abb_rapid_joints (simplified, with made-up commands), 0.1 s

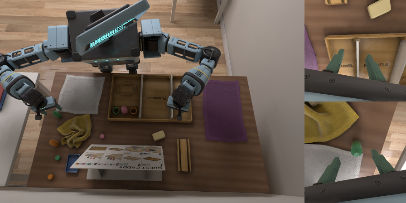R joints 108 81 -72 131 94 -96 36, 369 -365 104, -1 1 -100, 23 -97 -1, 75. L joints 128 65 -85 111 98 -101 25, 463 340 162, -1 0 -100, -38 -93 1, 52. Torso joints 372. Base. Camera 816 160 1157, -39 5 -92, 11 99 1
T_ROB_R: MoveAbsJ [108.1,81.4,-71.8,130.5,93.9,-96.4,35.9], v10, fine, tool0;
T_ROB_R: g_MoveTo 74.6;
T_ROB_L: MoveAbsJ [127.6,64.7,-84.5,110.7,98.4,-100.8,24.7], v10, fine, tool0;
T_ROB_L: g_MoveTo 51.9;
Set_torso [372.1];
Set_base [0.0,0.0,0.0];

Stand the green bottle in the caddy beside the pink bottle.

T_ROB_R: MoveAbsJ [105.4,82.0,-73.1,130.4,91.0,-93.4,35.0], v150, fine, tool0;
T_ROB_R: g_MoveTo 64.4;
Set_base [0.0,-0.2,0.0];
